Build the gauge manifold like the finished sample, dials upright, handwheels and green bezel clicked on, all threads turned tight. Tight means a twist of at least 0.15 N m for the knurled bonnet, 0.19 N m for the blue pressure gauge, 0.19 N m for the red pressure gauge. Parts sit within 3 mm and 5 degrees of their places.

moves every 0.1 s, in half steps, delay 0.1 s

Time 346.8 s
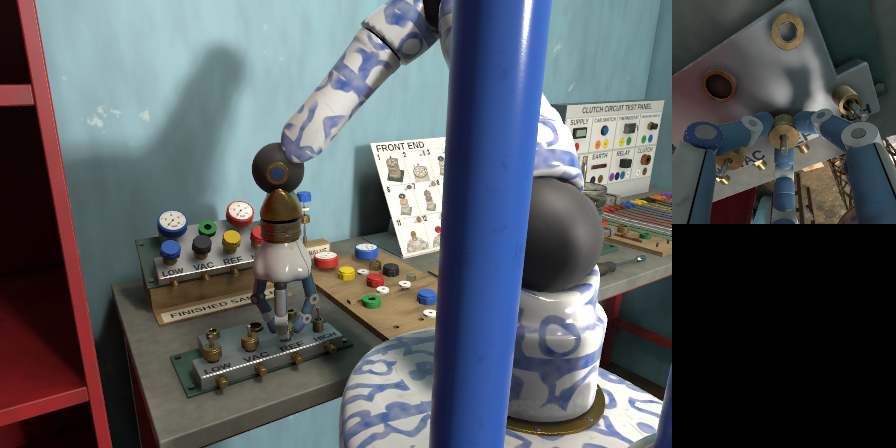C517 R481594422500600500581500441020t500482646i516509646m485509646e540476419

R502500499500618500500t500521489i474486483m523486484
R502500499500618500500m524486484
R502500499498618499500
R502500499499620498500
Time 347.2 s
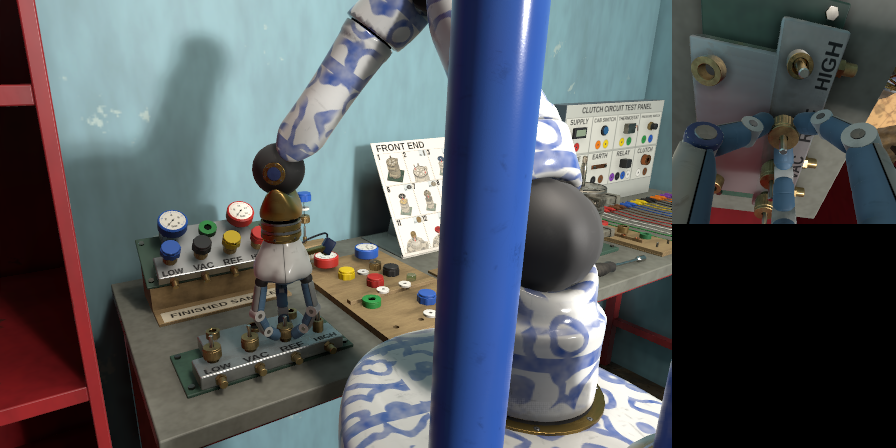C517 R481594422499600500506500400020t500482646i515509646m485509646e534471412

R502500499501620498500
R502500499501618498500
R502500499500618500500
R502500499500618500500
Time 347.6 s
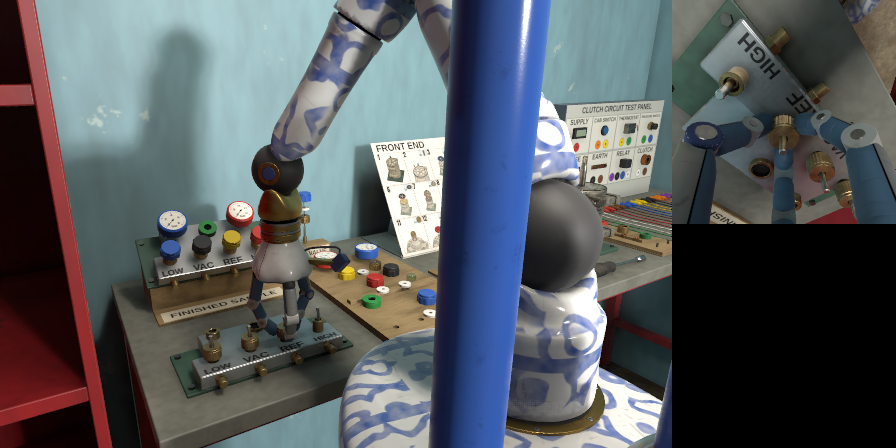C517 R481594422500600500426500433020t500482646i515509646m484509646e529468405

R502500499501618498500
R502500499499618498500
R504500499500620500500
R504500499500618500500
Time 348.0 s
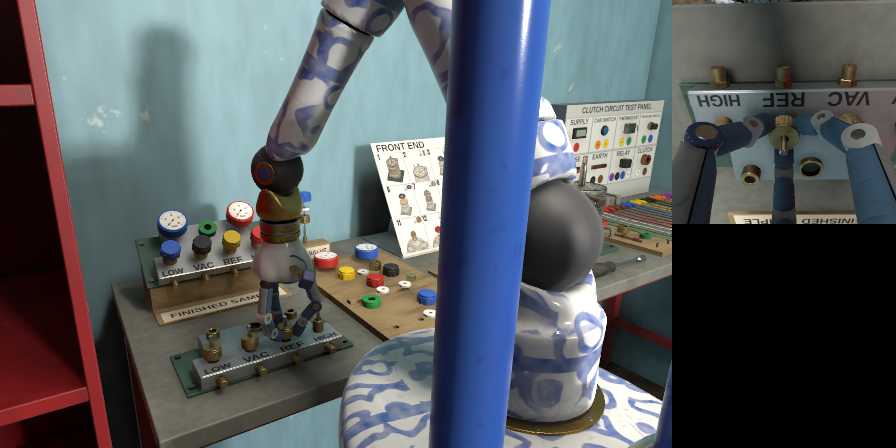C517 R481594422500600500401500515020t500482646i515510646m485509646e524467399

R502500499500616500500
R502500499501616498500
R502500499501618498500
R504500501500620500500
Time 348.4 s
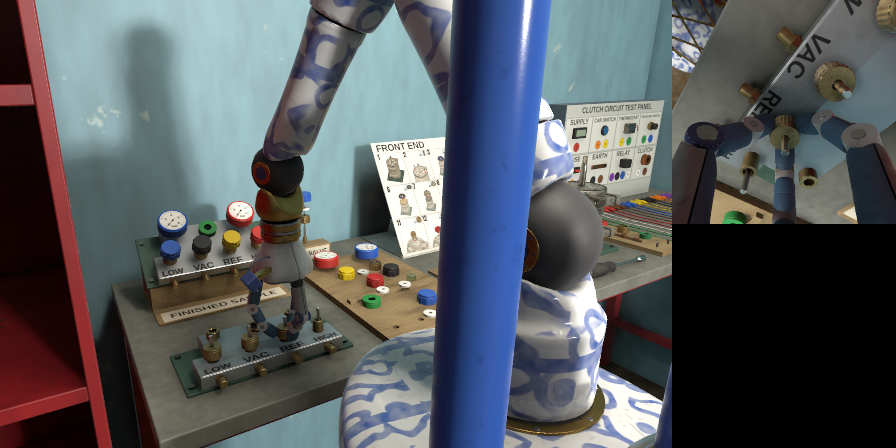C517 R481594422500600500449500586020t500483646i516510646m485510646e520466394

R504500501500618500500
R504502501501618498500
R504502499501618498500
R504500501502618499500
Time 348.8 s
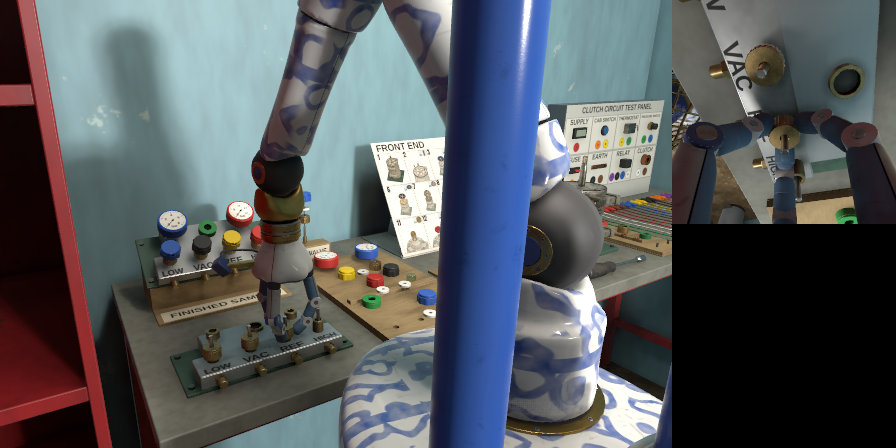C517 R481594422500600500535500594020t500482646i516509646m485509645e516466390

R504500501502618499500
R504500501502618501500
R504502501502620501500
R504500501501612498500
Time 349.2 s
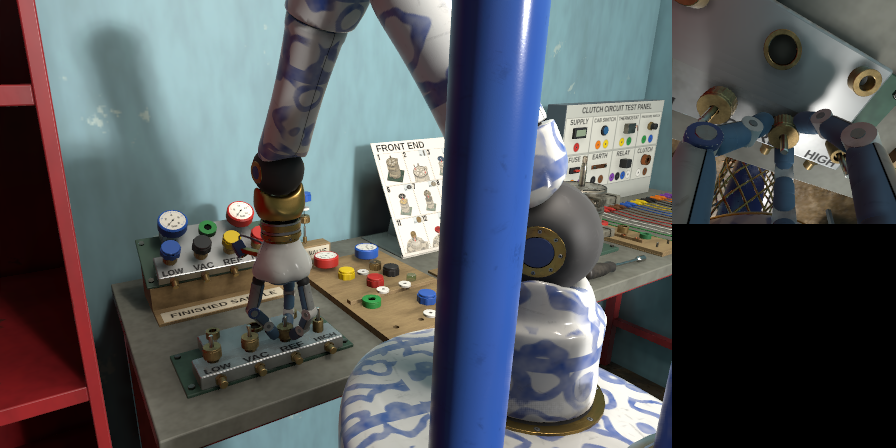C517 R481594421499600500595501532020t500482646i516508646m485509645e512467384

R504500501501604498500
R504500501500578500500
R504500501500536500500
hold
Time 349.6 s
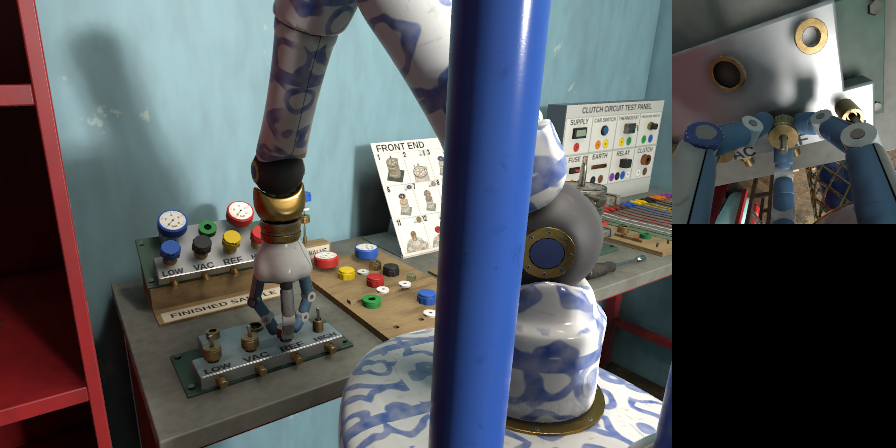C517 R481594421499600500594501467020t500482646i515509646m485508646e508468380

R504500501501500498500
hold
hold
Rt500511495i487493493m513492493
Rt500499500i499500500m501500500
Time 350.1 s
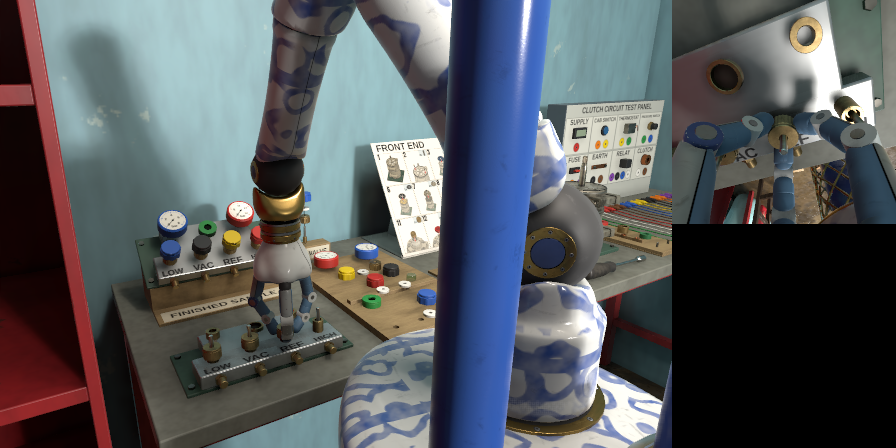C517 R481595421500600500594500465020t500482646i515509646m485508646e507468379

Ri501500500m499500500
Rt500499500i501501500m499501500
Rt500499500i502501500
Rt500498500i502501500m499502500
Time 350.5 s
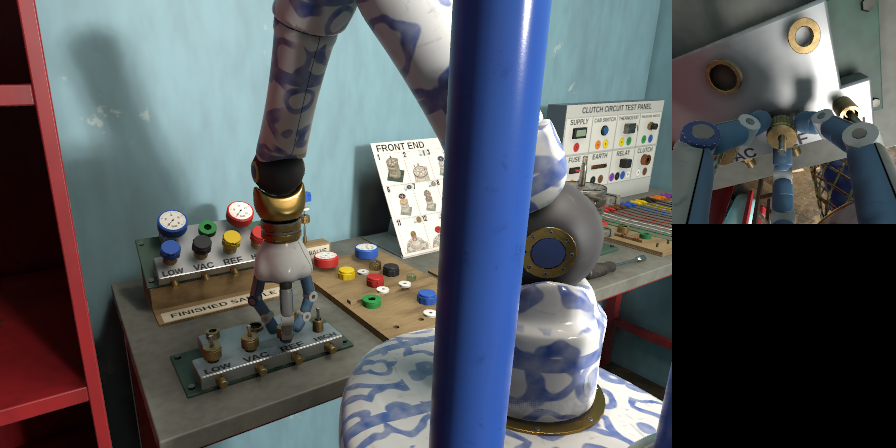C517 R481594422500600500594500465025t500479647i517510646m482509646e507468379

Rt500498499i503502500m498502499
Rt500498499
Rm499501500
Ri501501500
R500500500500478500500i501501500m499501501
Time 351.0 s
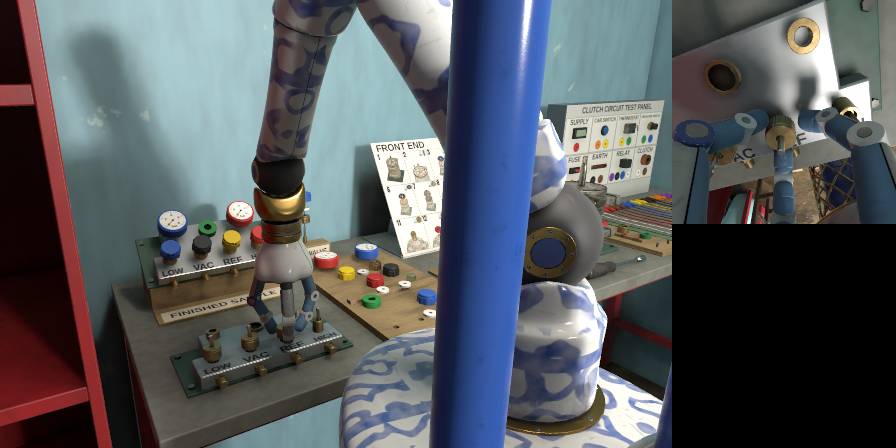C517 R482595422500600500594500466030t500476646i520511646m480511646e507468379

R500498500500440500500
R502498501498408499500i501500500
R500498500498392499500i501500500
R500500500500386500500
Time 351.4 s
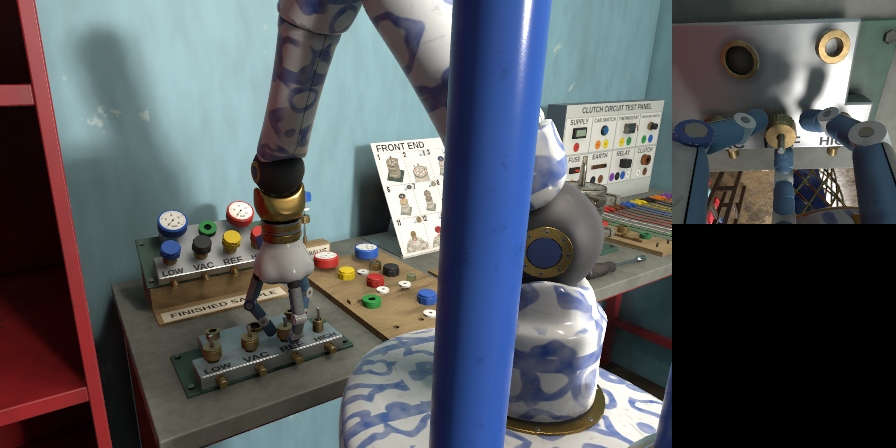C517 R482594421500600500600500505032t500476646i520512646m479512646e509467382

R500500500500386500500
R500500500498382499500
R500500500498384501500
R500500500498384501500
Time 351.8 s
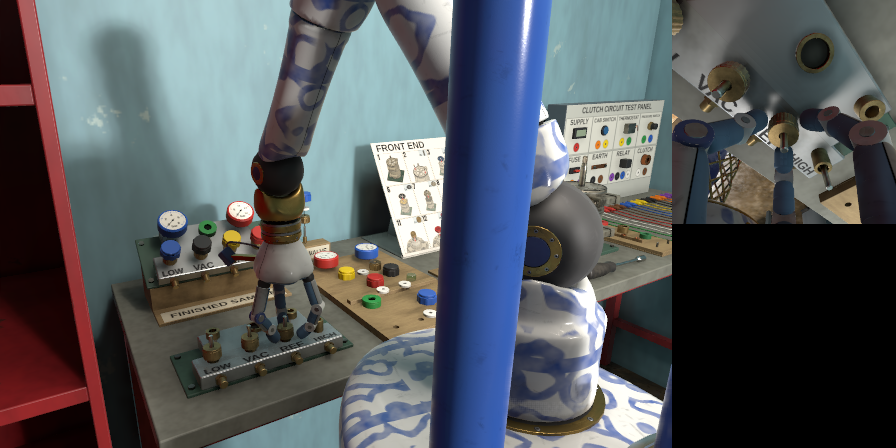C517 R482594422500600500560499580032t500476646i521512646m479512646e514466387

R500498500498384499500
R500498500498384499500
R500500500498384499500
R500500500500384500500
